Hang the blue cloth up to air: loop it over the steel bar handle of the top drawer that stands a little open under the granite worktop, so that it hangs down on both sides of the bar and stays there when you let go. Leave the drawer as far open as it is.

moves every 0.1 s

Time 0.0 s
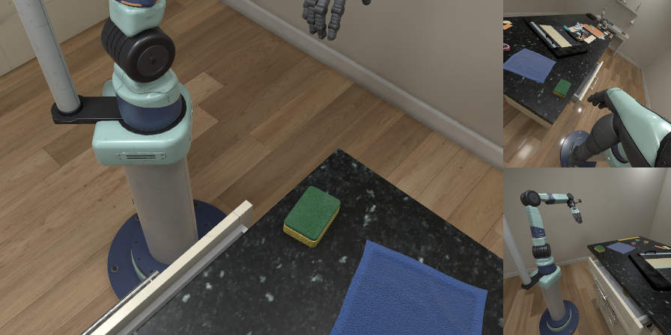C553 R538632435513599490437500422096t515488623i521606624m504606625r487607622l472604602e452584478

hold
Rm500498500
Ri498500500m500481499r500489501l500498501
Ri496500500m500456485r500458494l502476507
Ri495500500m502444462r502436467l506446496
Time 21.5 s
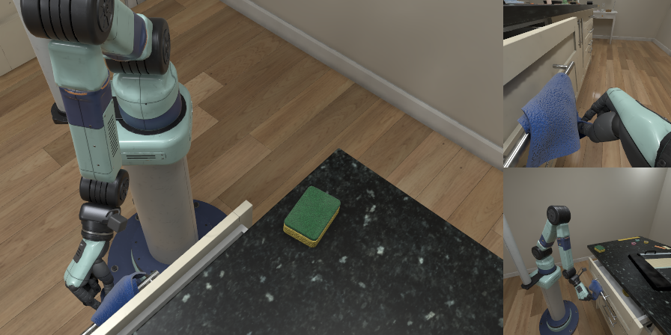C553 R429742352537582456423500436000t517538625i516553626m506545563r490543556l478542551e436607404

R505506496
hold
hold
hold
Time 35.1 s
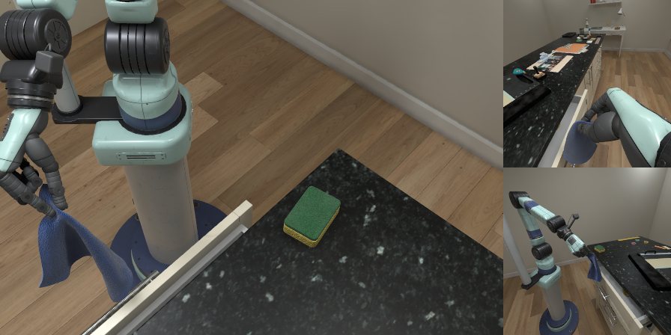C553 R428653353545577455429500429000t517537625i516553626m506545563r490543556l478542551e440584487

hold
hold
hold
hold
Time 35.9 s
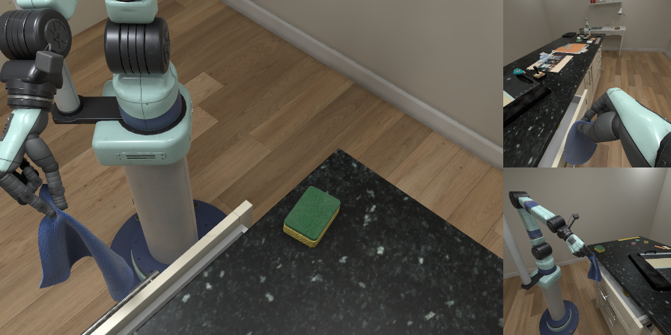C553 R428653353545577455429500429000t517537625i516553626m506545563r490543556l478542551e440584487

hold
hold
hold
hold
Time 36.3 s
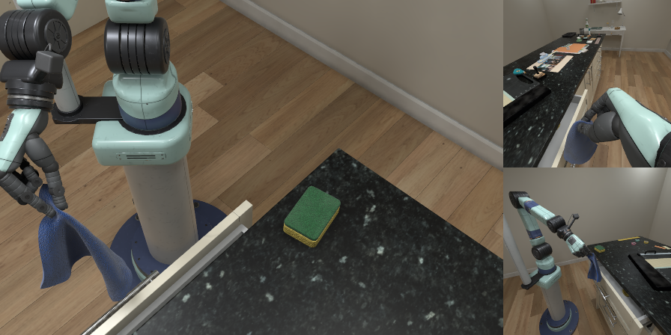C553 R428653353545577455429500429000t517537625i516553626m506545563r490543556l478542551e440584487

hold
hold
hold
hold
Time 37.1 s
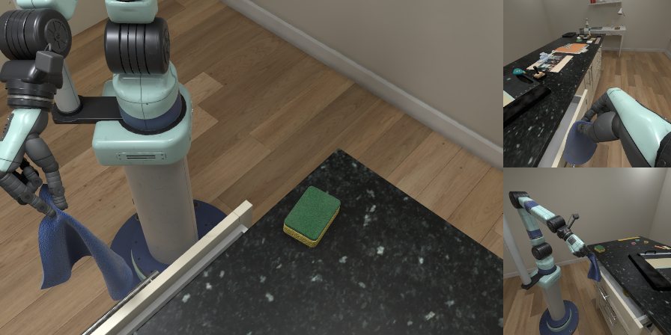C553 R428653353545577455429500429000t517537625i516553626m506545563r490543556l478542551e440584487

R503510500
R505516499
R506519499499499500500
R507522499499498499500
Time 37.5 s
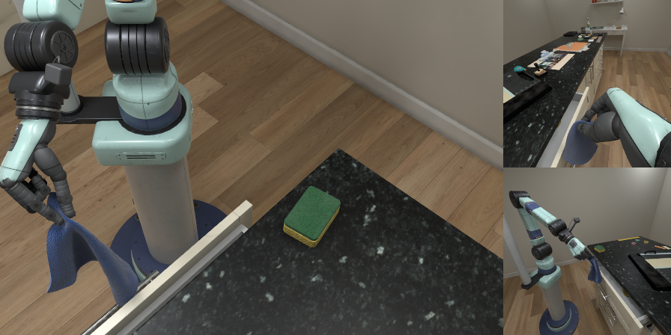C553 R430659353546577455430500428000t517537625i516553626m506545563r490543556l478542551e439584485

R508524499500498499500
R510523496500498500500
R513520493500498500500
R515515488500498500500
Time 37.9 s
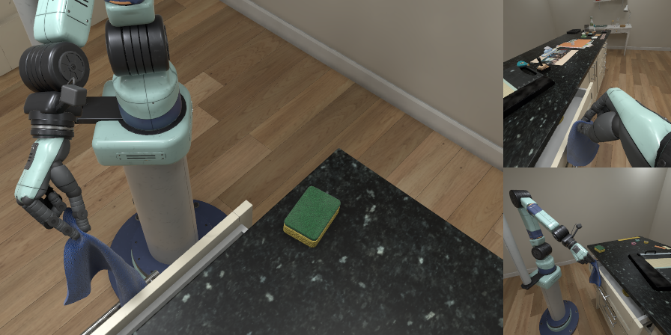C553 R434667351547576456432500426000t517537625i516553626m506545563r490543556l478542551e437583479

R517512485500498500500
R518509483
R519507482
R519506482
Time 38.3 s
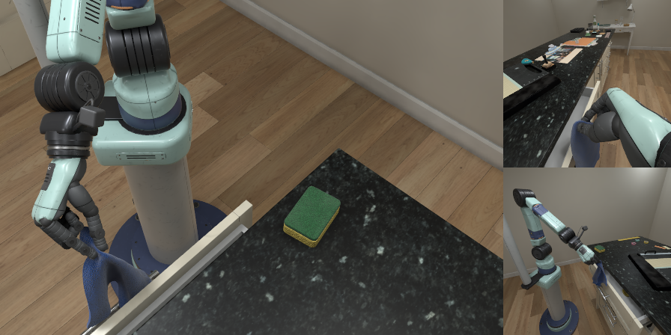C553 R441671345548576457433500425000t517537625i516553626m506545563r490543556l478542551e439582471

R518505482
R519506483
R518508484
R513513489500500500500
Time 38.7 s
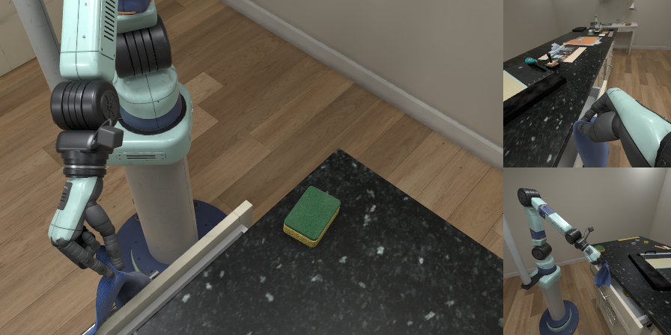C553 R447673339548576457434500425000t517537625i516553626m506545563r490543556l478542551e441582463

R507517493
R503518497
R502515499
R501508500
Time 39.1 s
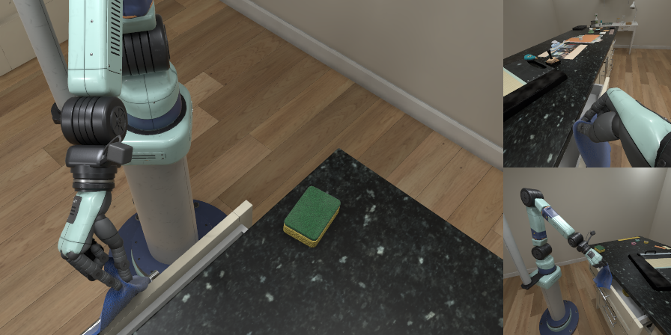C553 R449679338548576457434500425000t517537625i516553626m506545563r490543556l478542551e442583457

R500504500
hold
hold
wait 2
R501499500
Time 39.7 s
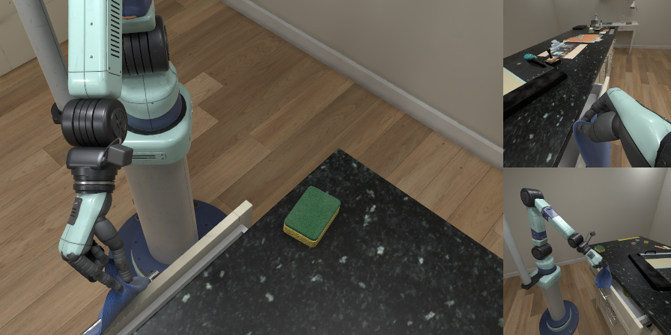C553 R449680338548576457434500425000t517537625i516553626m506545563r490543556l478542551e441583457

R502496497
R504491494499500499500
R506487490498500498500
R508485488498500498500
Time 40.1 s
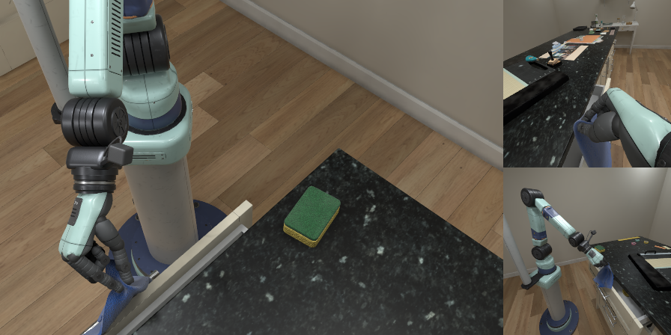C553 R450677336549575456434500425000t517537625i516553626m506545563r490543556l478542551e442583457

R511489486498500498500
R514495484498500497500
R514502484498500497500
R513506485498500497500
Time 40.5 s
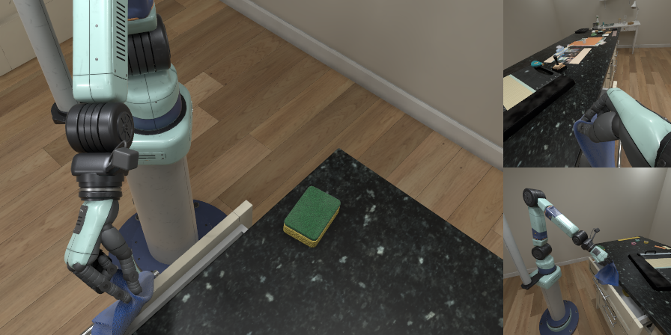C553 R454675330551573454434500425000t517537625i516553626m506545563r490543556l478542551e443584453

R511507488
R509506490498500499500
R506504494
hold
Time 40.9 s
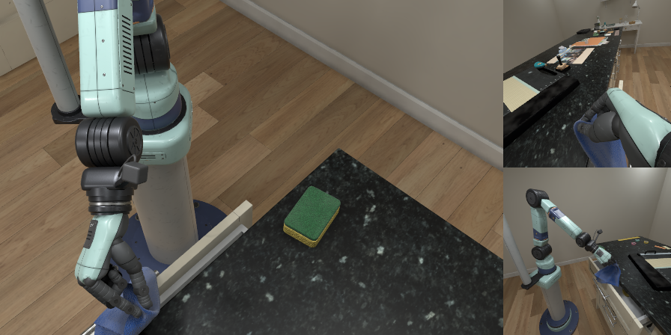C553 R458677326553571453434500425000t517537625i516553626m506545563r490543556l478542551e444584448

hold
hold
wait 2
R498503502
R495507503501500500500
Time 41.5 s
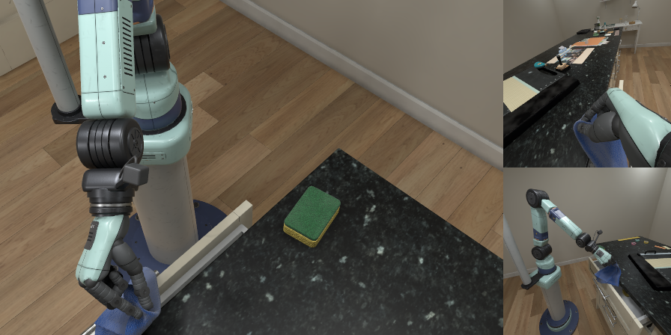C553 R458678326553571453434500425000t517537625i516553626m506545563r490543556l478542551e444585448

R493512504
R492515505
R490517507501500501500
R489518508
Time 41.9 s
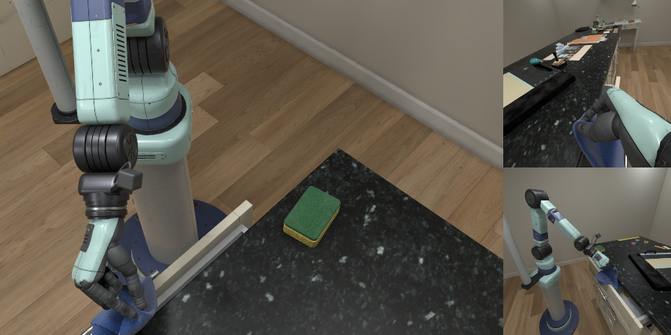C553 R454683328552572454434500425000t517537625i516553626m506545563r490543556l478542551e441585446

R489518508502500501500
R488518510502500501500
R487516511502500502500
R486516512
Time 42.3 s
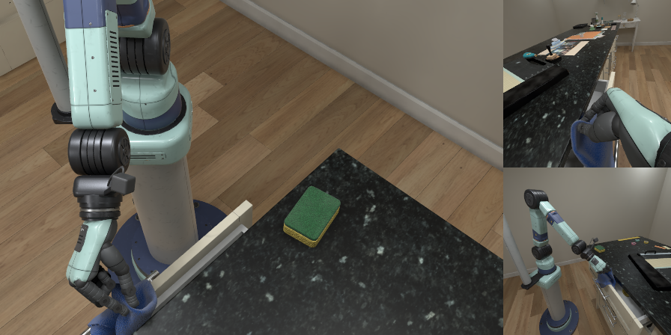C553 R450690332551574455433501425000t517537625i516553626m506545563r490543556l478542551e438585444

R486517512502500502500
R485517513
R485518514502500502500
R484518515501500502500
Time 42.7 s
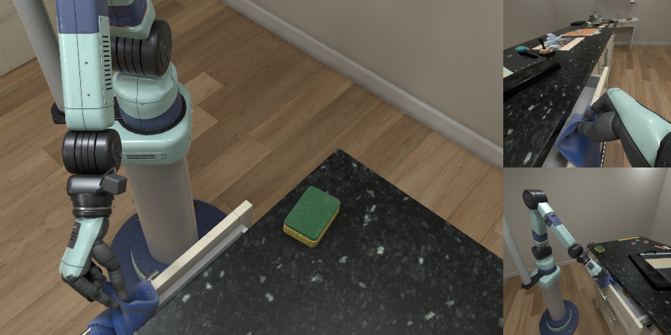C553 R444696337549576457433501426000t517537625i516553626m506545563r490543556l478542551e435586443

R485519516502500502500
R483519516
R483520517501501501500
R482521518501502502500
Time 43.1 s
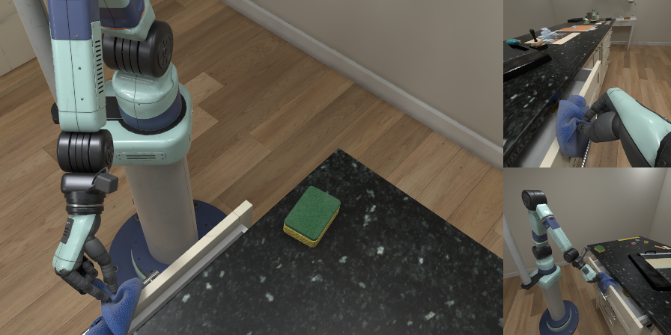C553 R438703343548577457433500426000t517538625i516553626m506545563r490543556l478542551e432586441

R481521520502502502500
R479521521502503502500
R478522520502503502500
R481524518503503503500
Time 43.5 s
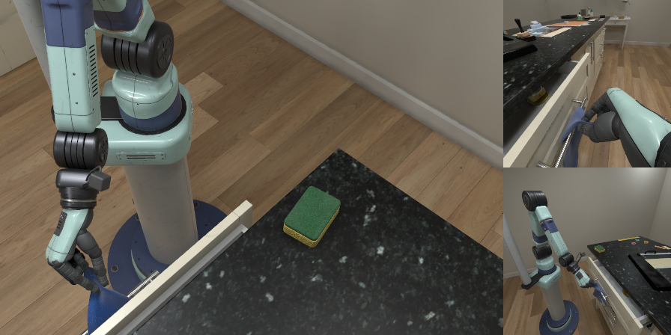C553 R430711351544579458430500428000t517538625i516553626m506545563r490543556l478542551e430588438

R484525515503503503500
R489525511502503502500
R493522508502503502500
R495517505
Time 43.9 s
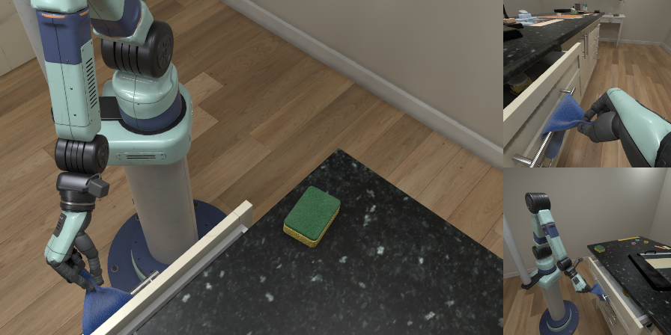C553 R426720355540582459428500431000t517538625i516553626m506545563r490543556l478542551e429590431

R497509503
hold
hold
hold
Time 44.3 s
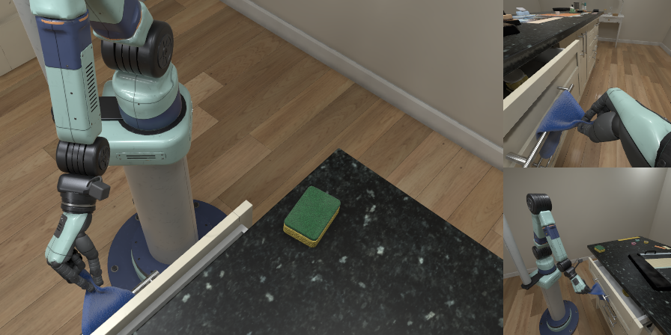C553 R426722355540582459427500431000t517538625i516553626m506545563r490543556l478542551e428592428

hold
hold
hold
hold
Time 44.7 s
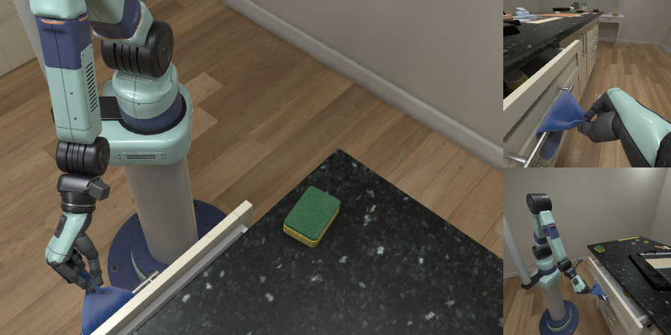C553 R426722355540582459427500431000t517538625i516553626m506545563r490543556l478542551e428592428

hold
hold
hold
hold
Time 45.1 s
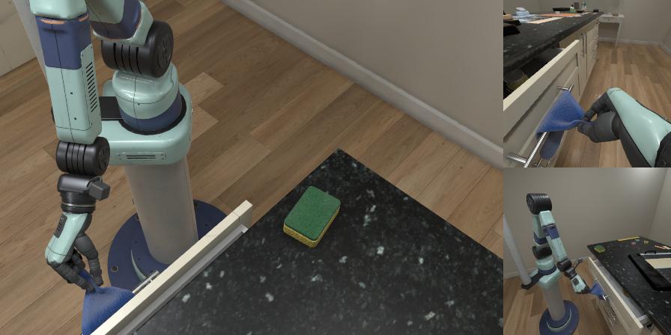C553 R426722355540582459427500431000t517538625i516553626m506545563r490543556l478542551e428592429

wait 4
R499505501
R497509502500501500500
R495515503
R494518503500502500500
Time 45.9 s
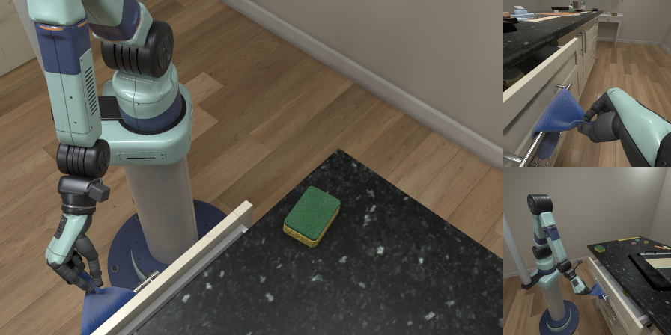C553 R425725356539582458427500432000t517538625i516553626m506545563r490543556l478542551e427593425

R495521502
R498522500
R502524498500501500500
R505524495500502500500
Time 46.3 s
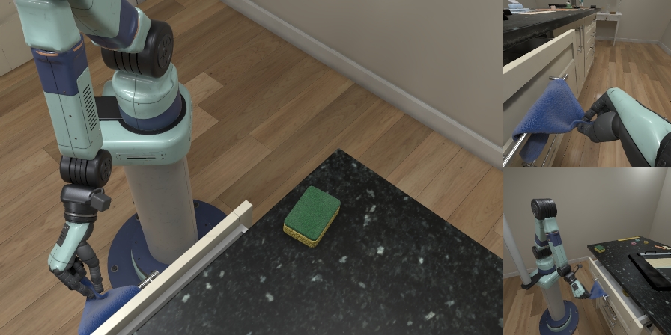C553 R424733356539582458426500433000t517538625i516553626m506545563r490543556l478542551e425599416

R509521492
R511518490
R512513489
R512511490
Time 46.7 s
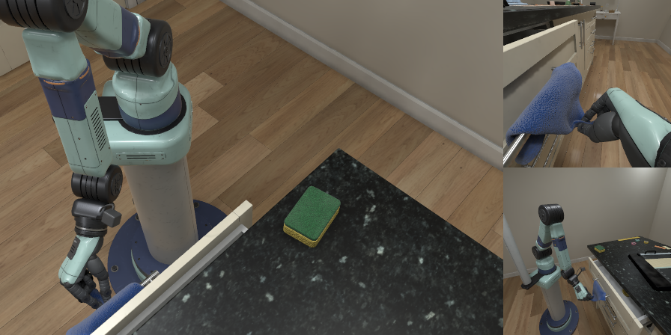C553 R427740353538582457425500434000t517538625i516553626m506545563r490543556l478542551e427605407

R510507491
R507505493
R504503496
hold
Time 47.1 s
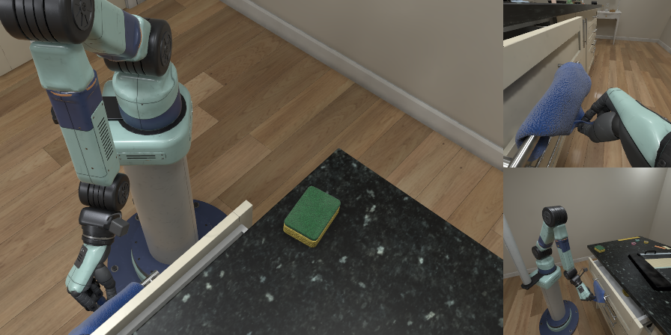C553 R430742350538582457425500434000t517538625i516553626m506545563r490543556l478542551e429607404

hold
hold
hold
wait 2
R497494504
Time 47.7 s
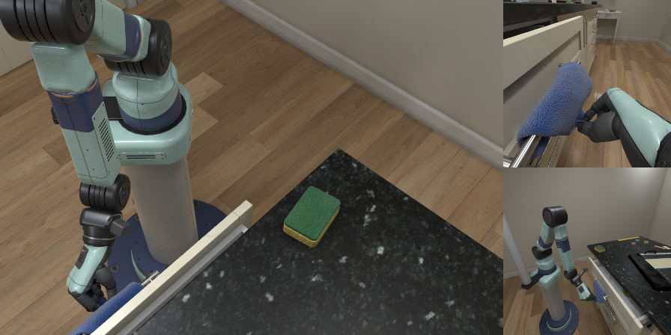C553 R430742350538582457425500434000t517538625i516553626m506545563r490543556l478542551e429607404

R493488508
R489481513
R488477515
R488470515
